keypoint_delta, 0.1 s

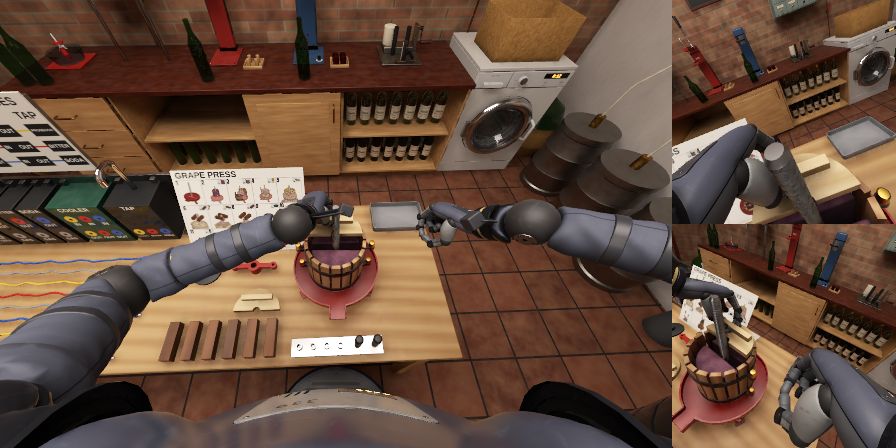R 198 507 315, -38 92 -10, -26 0 97, 0, tips 17 40 106, 19 51 108, 6 44 68, -10 41 61, -21 40 55. L -16 554 407, 32 93 16, 9 14 -99, 11, tips 15 -33 124, 24 -59 126, 6 -60 125, -10 -43 56, -22 -42 51. Base. Head 0 55. Camera 831, 0 82 57, 100 0 0

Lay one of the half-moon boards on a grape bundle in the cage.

R500500500501500495498500504t500502499i500497499m500500500r500500500l500500500 L499501500500498508502501487t503479492i498511496m500509496r500500500l500500500 B500500500
